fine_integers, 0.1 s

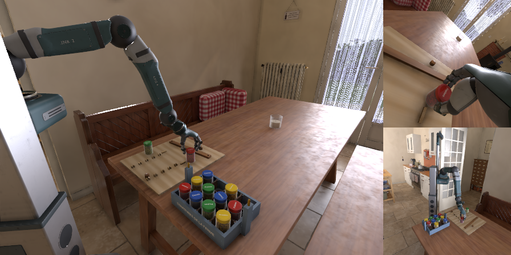R 336 -526 818, 0 0 -100, 44 -90 0, 51, tips 15 14 125, 24 80 126, 6 80 125. Base. Camera -525 -482 1303, 92 -6 -39, -7 -100 -2
33605,-52554,81845,30587,7108,25,5144,1539,1359,12461,2399,8005,12555,618,8000,12503,0,0,0

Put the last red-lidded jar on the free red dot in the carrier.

33635,-52531,81822,30581,7098,15,4970,1539,1664,12462,2398,7748,12555,616,7753,12501,-28,0,5
